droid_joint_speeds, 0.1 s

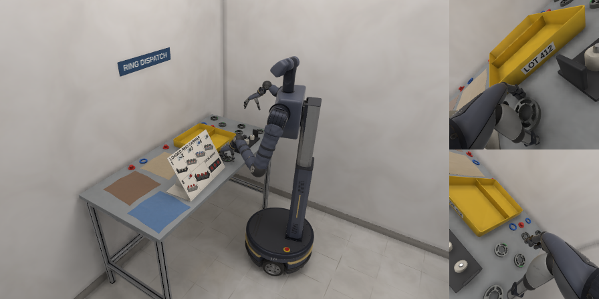R joints -25 45 45 132 59 -86 6, 359 -438 231, 0 0 -100, 100 0 0, 96, tips 15 -12 123, 21 106 124, 4 106 125, -13 107 122, -28 104 102. L joints 12 16 -50 108 -1 -71 35, 430 9 14, 1 0 -100, -94 35 -1, 84, tips 15 3 125, 24 -96 125, 7 -96 125, -9 -40 66, -22 -40 60. Torso joints 813. Base. Camera -130 1869 1246, 26 -82 -51, -95 -30 0

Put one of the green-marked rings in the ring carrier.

[0.00, 0.00, 0.00, 0.01, 0.00, 0.00, 0.00, 0.00, 0.000, 0.000, 0.000, 0.000, 0.000, 0.000, 0.000, 0.000, 0.000, 0.000, 0.000, 0.000, 0.000, 0.000, 0.000, -0.01, 0.02, 0.01, 0.03, 0.01, -0.02, 0.00, 0.14, 0.000, -0.015, 0.001, 0.000, 0.017, 0.000, -0.001, 0.025, 0.005, 0.000, 0.000, 0.000, 0.000, 0.000, 0.000, 0.000, 0.000, 0.000, 0.00]
